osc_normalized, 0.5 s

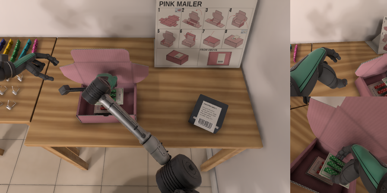R 618 19 110, 0 2 -100, 100 2 0, 54, tips 14 10 124, 23 77 126, 6 80 126, -10 43 56, -22 41 51. L 706 233 145, 2 -71 -70, -100 -2 -1, 63, tips 14 -8 125, 24 -85 125, 6 -85 125, -10 -40 66, -21 -40 59. Base. Camera 228 -143 781, 49 0 -87, 0 -100 0

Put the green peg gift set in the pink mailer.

[-0.008, -0.015, -0.210, 0.000, 0.000, 0.000, 0.20, 0.000, 0.000, 0.000, 0.000, 0.000, 0.000, 0.000, 0.000, 0.000, 0.000, 0.000, 0.000, 0.000, 0.000, 0.000, -0.069, -0.099, 0.187, 0.000, 0.000, 0.000, -0.31, 0.000, 0.000, 0.000, 0.000, 0.000, 0.000, 0.000, 0.000, 0.000, 0.000, 0.000, 0.000, 0.000, 0.000, 0.000, 0.000, 0.000, 0.000]
